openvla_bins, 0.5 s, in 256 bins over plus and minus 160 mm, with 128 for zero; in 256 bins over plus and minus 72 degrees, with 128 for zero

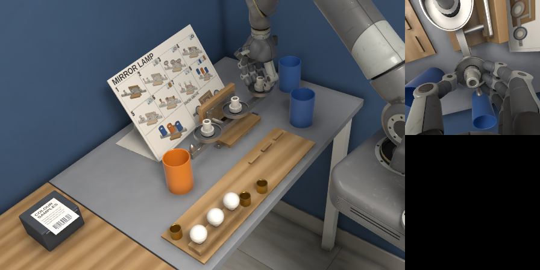R 197 -183 1542, 7 76 65, -51 -53 68, 44, tips 0 -35 176, 30 32 178, 0 33 178, -30 32 178. Base. Camera 948, -9 -78 -62

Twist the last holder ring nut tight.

128 128 128 118 47 63 74 128 128 128 128 128 128 128 128 128 128 128 128 128 128 128
